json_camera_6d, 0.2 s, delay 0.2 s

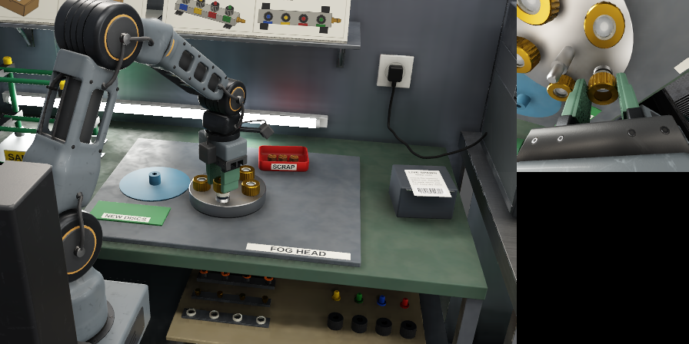R -74 18 1275, -2 89 46, 64 37 -68, 36. Base. Camera 698, 3 -88 -47
{"arm": {"position": [-0.074, 0.018, 1.275], "rotation": [0.771, -0.280, 0.572, 0.637, 0.370, -0.677], "gripper": 0.036}, "base": [0.000, 0.000, 0.000]}

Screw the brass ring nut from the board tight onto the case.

{"arm": {"position": [-0.074, 0.028, 1.280], "rotation": [0.771, -0.280, 0.572, 0.637, 0.370, -0.677], "gripper": 0.027}, "base": [0.000, 0.000, 0.000]}
